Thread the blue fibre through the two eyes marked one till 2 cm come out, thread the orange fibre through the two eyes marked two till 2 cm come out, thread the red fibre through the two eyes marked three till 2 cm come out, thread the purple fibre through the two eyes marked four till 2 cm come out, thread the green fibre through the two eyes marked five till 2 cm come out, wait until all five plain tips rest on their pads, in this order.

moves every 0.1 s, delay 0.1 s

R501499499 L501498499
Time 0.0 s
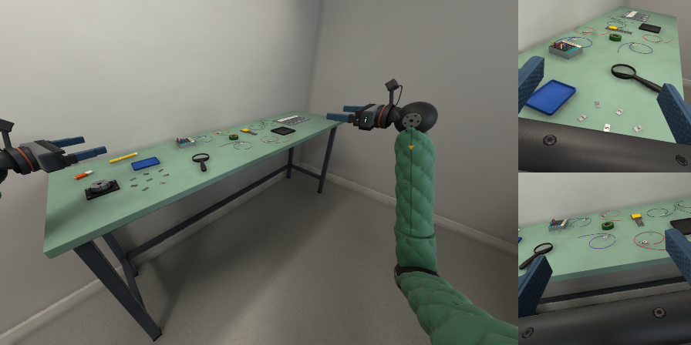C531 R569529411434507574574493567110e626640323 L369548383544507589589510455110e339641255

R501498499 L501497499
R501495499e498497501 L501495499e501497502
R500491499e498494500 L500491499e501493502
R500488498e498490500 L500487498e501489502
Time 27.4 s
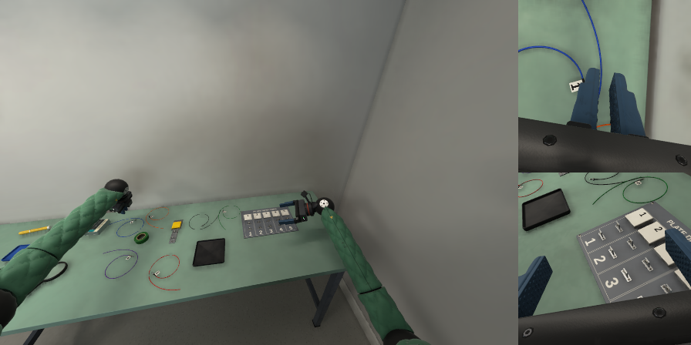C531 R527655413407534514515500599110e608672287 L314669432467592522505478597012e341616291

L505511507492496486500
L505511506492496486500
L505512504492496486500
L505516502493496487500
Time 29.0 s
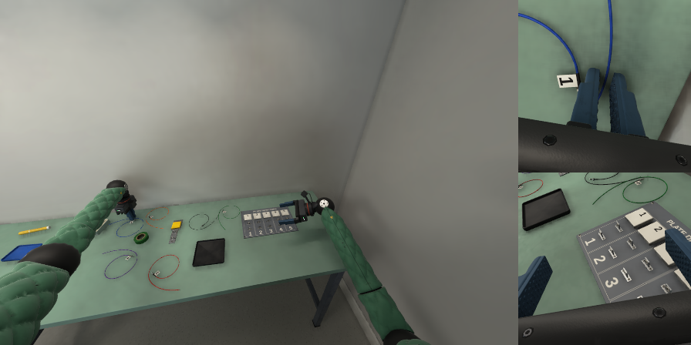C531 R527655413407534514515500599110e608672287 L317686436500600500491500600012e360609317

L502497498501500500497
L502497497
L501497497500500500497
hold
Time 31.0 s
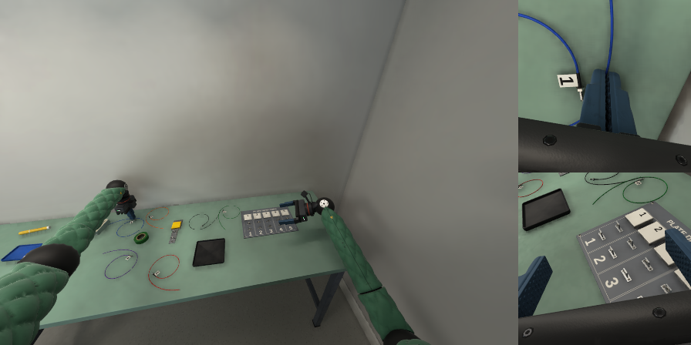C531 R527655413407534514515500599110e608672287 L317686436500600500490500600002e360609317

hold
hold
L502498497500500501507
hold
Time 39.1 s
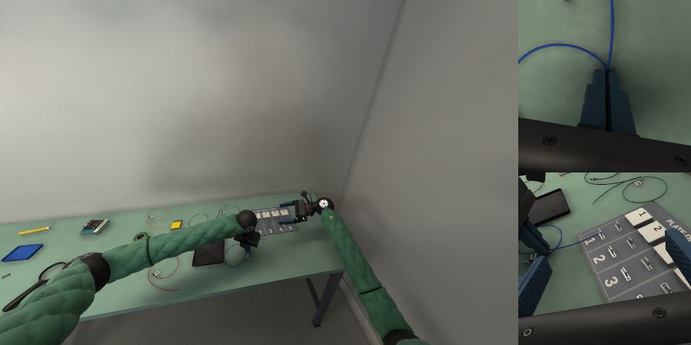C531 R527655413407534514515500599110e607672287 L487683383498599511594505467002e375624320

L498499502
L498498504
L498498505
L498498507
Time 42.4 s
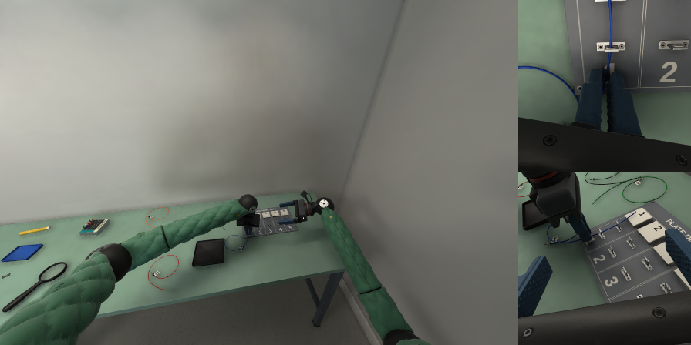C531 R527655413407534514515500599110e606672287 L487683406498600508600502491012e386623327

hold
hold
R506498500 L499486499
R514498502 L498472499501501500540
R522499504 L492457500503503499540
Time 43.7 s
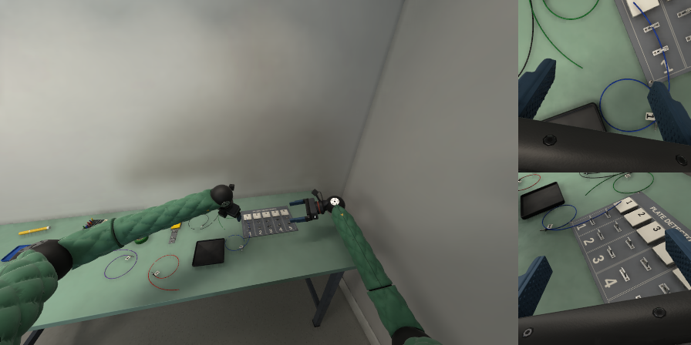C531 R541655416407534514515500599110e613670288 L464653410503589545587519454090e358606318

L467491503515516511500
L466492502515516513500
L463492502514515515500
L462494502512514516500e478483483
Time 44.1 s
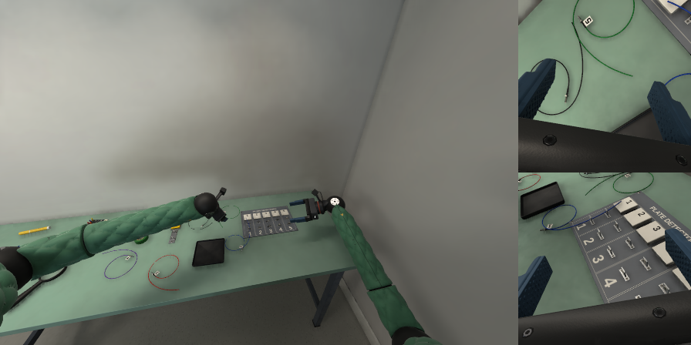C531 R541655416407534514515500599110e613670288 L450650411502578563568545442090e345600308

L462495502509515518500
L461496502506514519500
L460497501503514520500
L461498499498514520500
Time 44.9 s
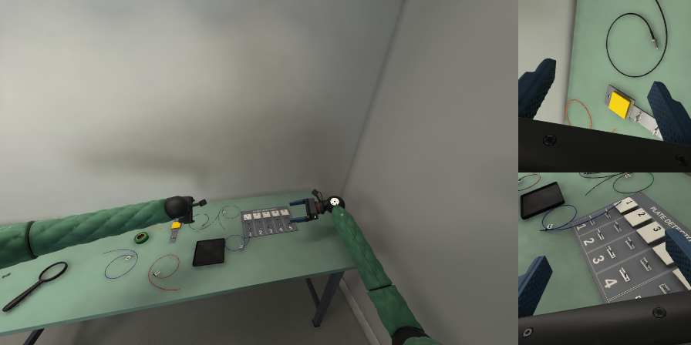C531 R541655416407534514515500599110e613670288 L416649413491574567504567426090e328581296

L465501497484514514500
L466501497484515512500
L466502497483516510500
L467503496483517509500
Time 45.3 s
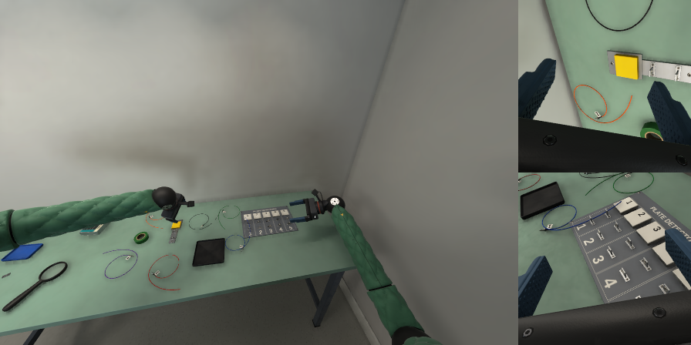C531 R541655416407534514515500599110e613670288 L401650412489586550474547415090e325570294

L467502496483517507500
L464503496482518506500e502488505
L463505497483518504500e503491506
L457509496484516502500e503498505
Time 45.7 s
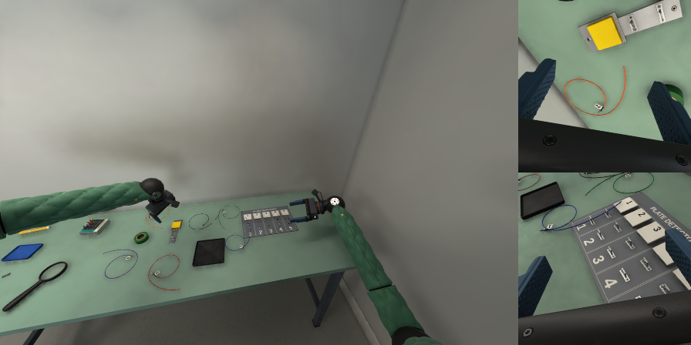C531 R541655416407534514515500599110e613670288 L386653411490595530448521417090e324564293

L454513497485514500500e503504504
L462518497490510499500e504507506
L478518498495505500500
L490510499
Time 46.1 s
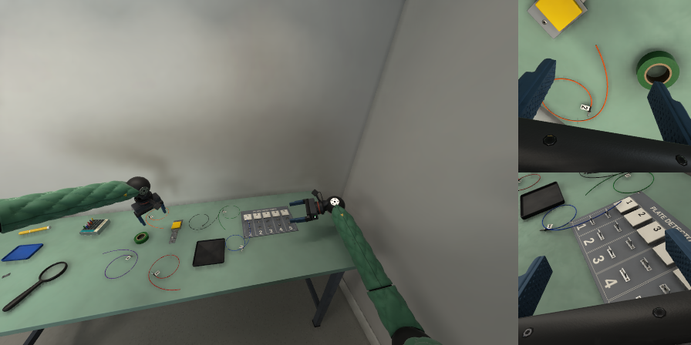C531 R541655416407534514515500599110e613669288 L369660410494599514434507425090e324563292

R502498499
hold
hold
hold
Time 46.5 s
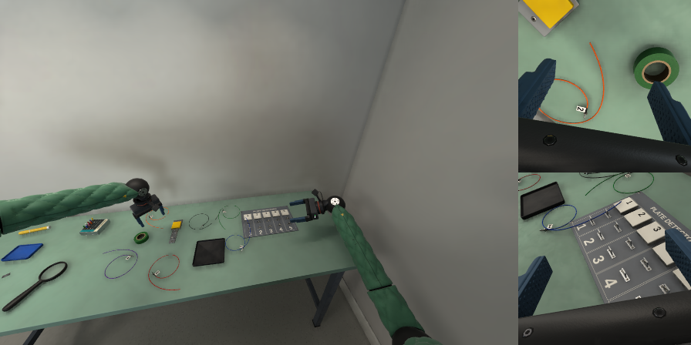C531 R541655416407534514515500599110e613670288 L367662410494599513433506426090e324564292

hold
R500499499
L502498499
hold
L502498499
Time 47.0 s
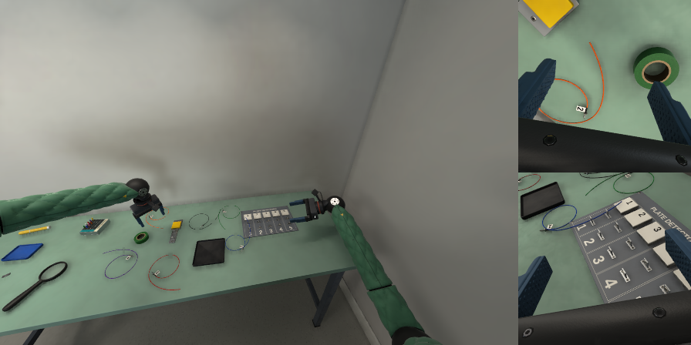C531 R541655416407534514515500599110e613670288 L367662410494599513433506426090e324564292

hold
hold
L493500505500500500460
L484503511499500499460
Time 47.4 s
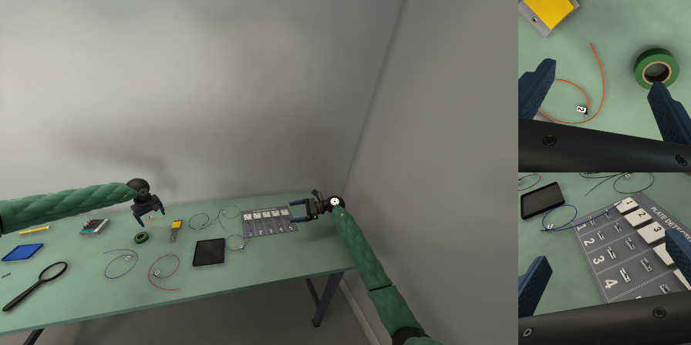C531 R541655416407534514515500599110e613670288 L367662411494599513433506426090e324564293

L477507515498499498460
L472510518497498498460
L471511519496498498462
L471513518496499498500
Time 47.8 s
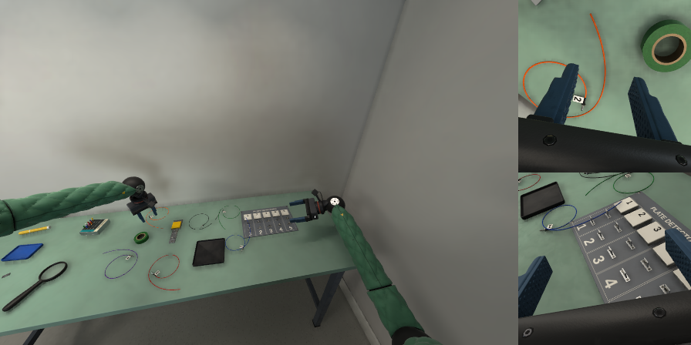C531 R541655416407534514515500599110e613670288 L358665417496599510435505424050e327567296

L473517516496499498500
L476521515496498499500
L483526512497498499500
L489528507498499499500
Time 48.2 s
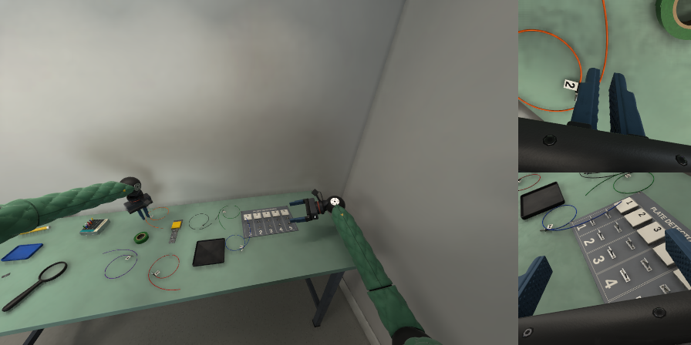C531 R541655416407534514515500599110e614670288 L345675426500600502437501422011e333573304

L495522502499500500500
L499514500
L500509498
L501505499
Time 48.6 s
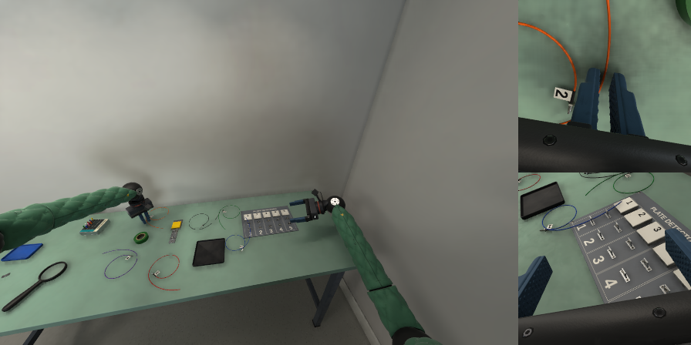C531 R541655415407534514515500599110e614670287 L342685427500600500437501422011e338579308

L502501500
hold
L501498499
hold
hold
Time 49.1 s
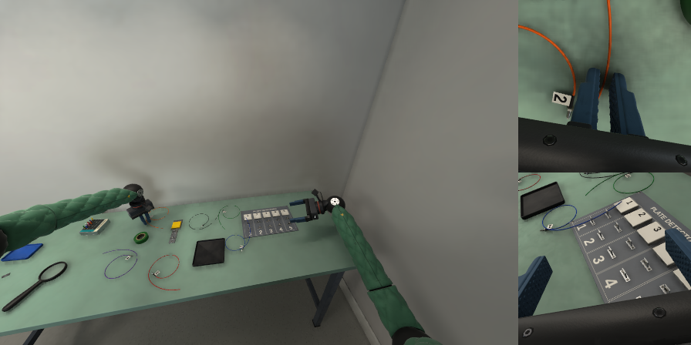C531 R541655416407534514515500599110e614670287 L342686427500600501437501422012e339581309

hold
hold
L501497498
hold
hold
hold
L501498499500500500497
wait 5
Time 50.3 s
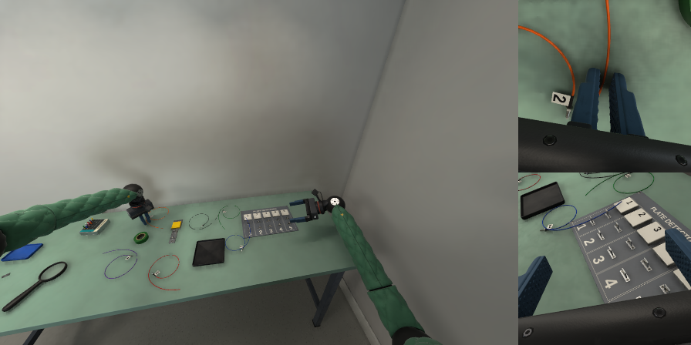C531 R541655416407534514515500599110e614670287 L342686427500600501437501422011e339580309

hold
L501498499500500500497
hold
hold
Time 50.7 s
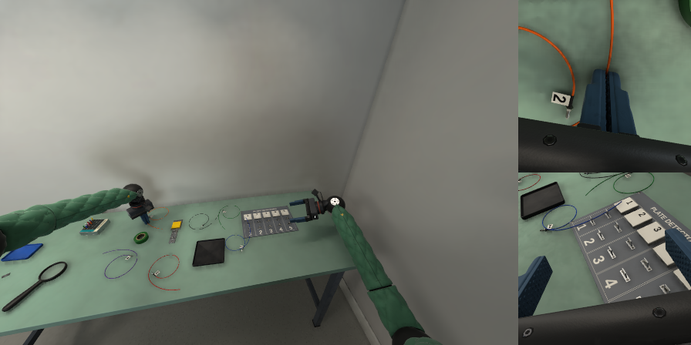C531 R541655416407534514515500599110e614670287 L342686427500600501437501422002e339580309

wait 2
L501485499
L501471499
L500454499e498480502
L501446497
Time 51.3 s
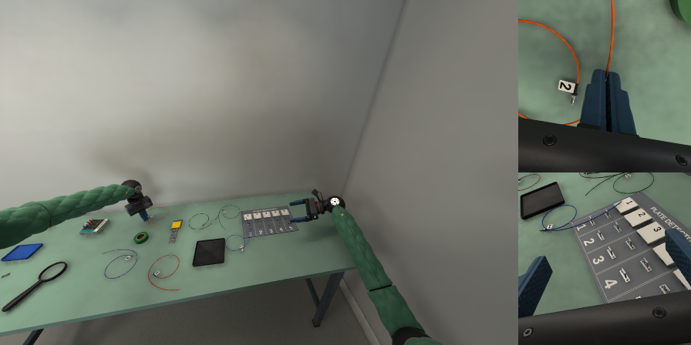C531 R541655416407534514515500599110e614670287 L343678427500600501437501422002e337577307

L501437499500498500500
L502437498500496500500
L506435498500494500500
L511437496500491500500
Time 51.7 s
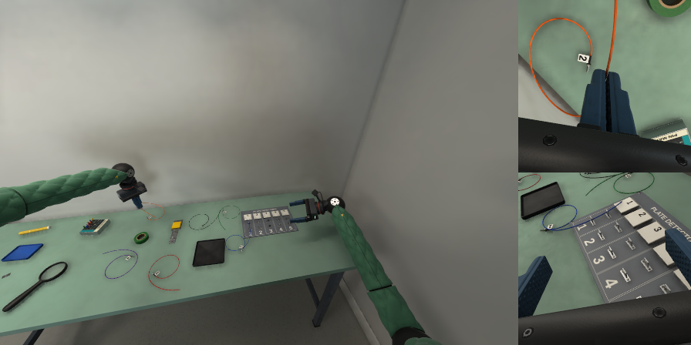C531 R541655416407534514515500599110e614670287 L343652427500600501440501420002e332566303

L520442494500487500500e500477502
R501499499 L530444492500484500500e502476504
L541451489500482500500
L549461486500481500500
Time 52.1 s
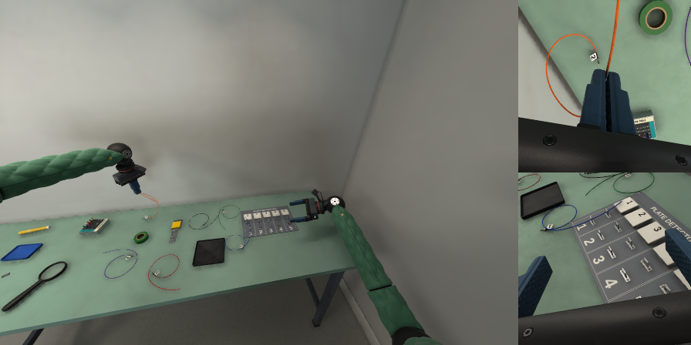C531 R541655416407534514515500599110e614670287 L353628424500600502458501409002e328554299

L554472485500480500500
L557479485500480499500
L560487484500480499500e510494514
L562491483500479499500e511494515
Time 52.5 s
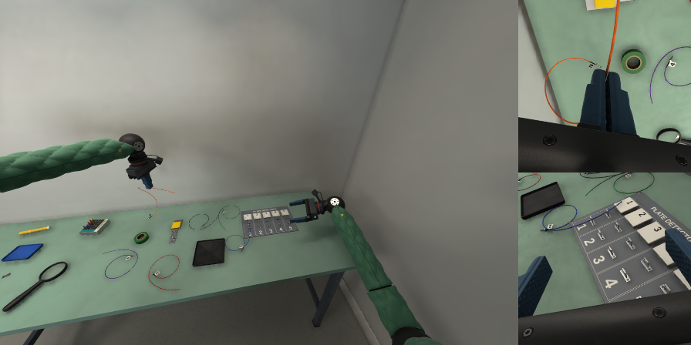C531 R541655416407534514515500599110e613670288 L372618419499600502483502402002e328548299

L563495483500479499500e513498518
L561498483501480499500e514500519
L560499484503480499500e515501520
L557499486506481499500e514500518
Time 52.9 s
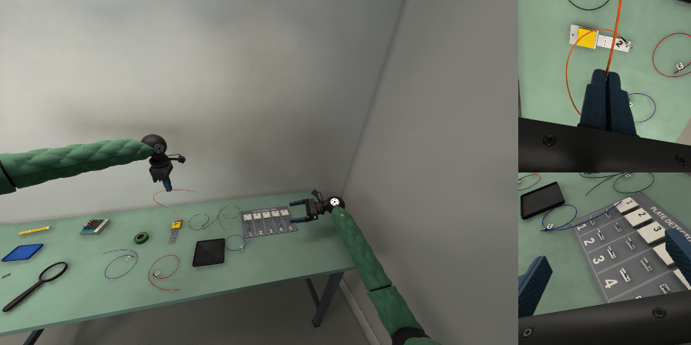C531 R541655416407534514515500599110e613670287 L402616411499600504518504402002e331545303

L545498491512485500500
L536498494519488500500
L527497496523491499500
L523497497524493498500
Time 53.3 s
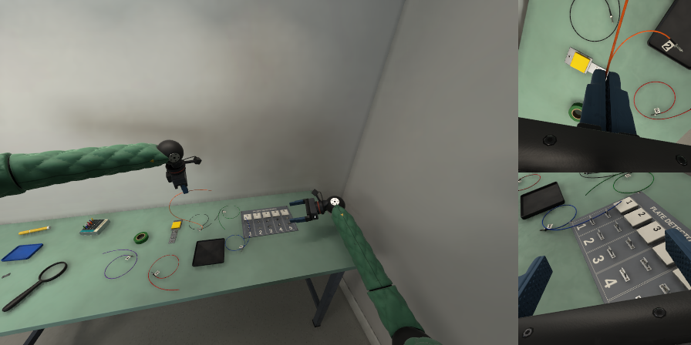C531 R541655416407534514515500599110e613670287 L421615407497597525538524411002e333544305

L522496499523493497500
L522496499523494496500
L523496498524494495500
Re497499505 L526496497523494494500e502520503
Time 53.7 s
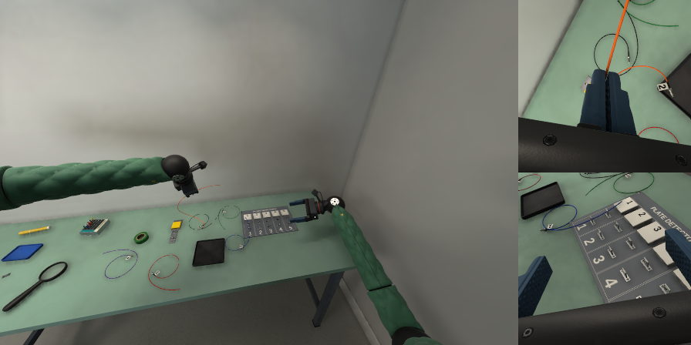C531 R541655416407534514515500599110e613670288 L429614407497585553547548426002e331548304

Re497499505 L533496494521494490500e505524508
L539496492517494487500e509527512
L545498488506492484500e516524520
L549500486494491483500e522517527
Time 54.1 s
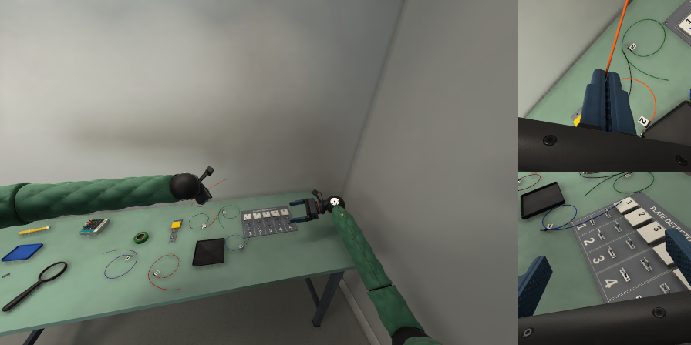C531 R541655416407534514515500599110e613669288 L445613405502565576564558449002e332557305

L550502485486491484500e528508532
L546505484483491487500
L543504483481491489500
L541505483479491491500
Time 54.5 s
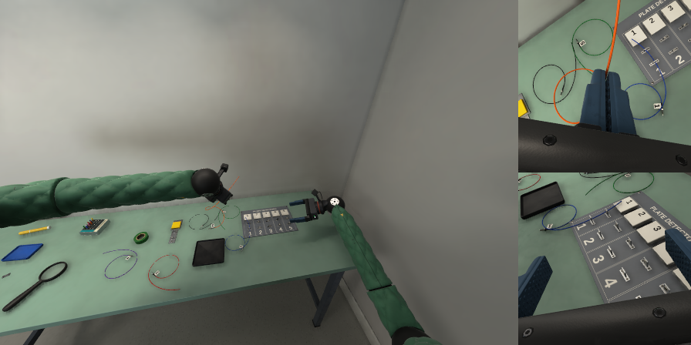C531 R541655416407534514515500599110e613670288 L463614399508576565579535450002e343562317

L541507483478490494500e540506534
L541509483479489496500e541505533
L544514482478488498500e546507534
L543521482478489501500e551515533
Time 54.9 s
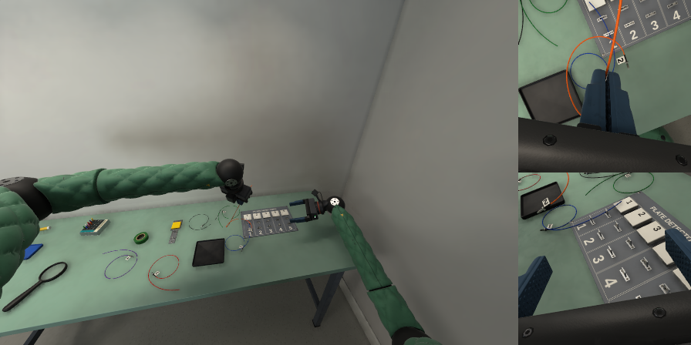C531 R541655416407534514515500599110e613670288 L481618392508592539589511456002e358564330

L537533484480491503500e547521527
L527546486483493503500
L514555491489495503500
L503559496495497502500
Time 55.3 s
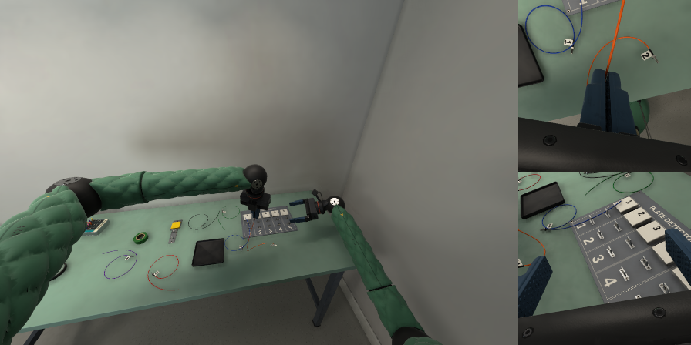C531 R540655416407534514515500599110e612670287 L498636385500600509595502468002e376571341

L498561498
L498561499500500500500
L499559499
L501554499
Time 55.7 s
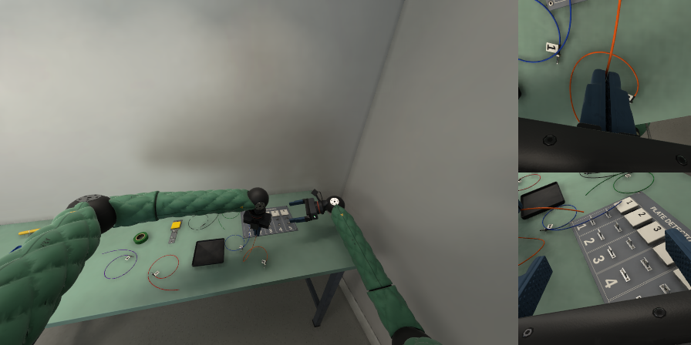C531 R540655416407534514515500599110e612670287 L498659385499600506595503470002e381586341

L503542499e511522498
L504529500
L505518501
L505512499
